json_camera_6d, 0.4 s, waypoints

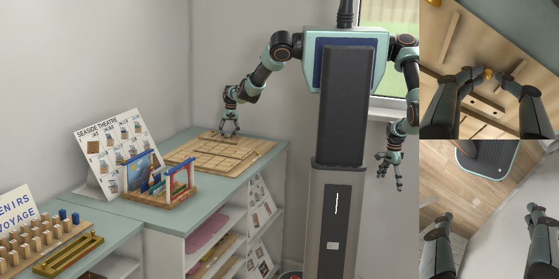R 784 181 2242, 0 95 32, -22 -31 92, 126, tips 0 -75 146, 12 74 147, -12 74 147. L 99 -23 2730, -7 95 32, 100 5 6, 19, tips 0 19 145, 12 -18 147, -12 -17 147. Base. Camera 882, 0 -95 -32
{"right": {"position": [0.784, 0.181, 2.242], "rotation": [-0.975, 0.068, -0.213, -0.224, -0.314, 0.923], "gripper": 0.126, "thumb": [0.000, -0.075, 0.146], "index": [0.012, 0.074, 0.147], "middle": [-0.012, 0.074, 0.147]}, "left": {"position": [0.099, -0.023, 2.730], "rotation": [-0.040, -0.320, 0.947, 0.997, 0.051, 0.059], "gripper": 0.019, "thumb": [0.000, 0.019, 0.145], "index": [0.012, -0.018, 0.147], "middle": [-0.012, -0.017, 0.147]}, "base": [0.000, 0.000, 0.000]}

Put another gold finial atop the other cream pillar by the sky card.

{"right": {"position": [0.784, 0.181, 2.242], "rotation": [-0.975, 0.068, -0.213, -0.224, -0.314, 0.923], "gripper": 0.126, "thumb": [0.000, -0.075, 0.146], "index": [0.012, 0.074, 0.147], "middle": [-0.012, 0.074, 0.147]}, "left": {"position": [0.099, -0.023, 2.730], "rotation": [-0.040, -0.320, 0.947, 0.997, 0.051, 0.059], "gripper": 0.005, "thumb": [0.000, 0.011, 0.145], "index": [0.012, -0.011, 0.147], "middle": [-0.012, -0.009, 0.147]}, "base": [0.000, 0.000, 0.000]}
